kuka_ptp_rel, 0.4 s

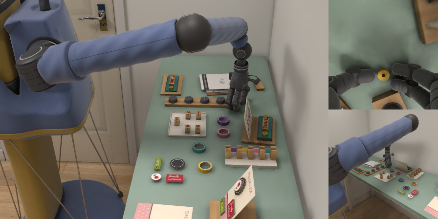R joints 109 13 -116 90 -69 18 -72, 814 20 3, 0 0 -100, -54 -84 0, 27, tips 0 -26 158, 15 24 160, -15 24 160. Torso joints 524. Base. Camera 575 -1553 985, -5 84 -53, 100 3 -4

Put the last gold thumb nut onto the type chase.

GRIP(15.3)
SET_thumb({thumb_x 0.0, thumb_y 2.5, thumb_z 0.0})
SET_index({index_x 0.0, index_y -4.5, index_z 0.5})
SET_middle({middle_x 0.0, middle_y -3.7, middle_z 0.0})
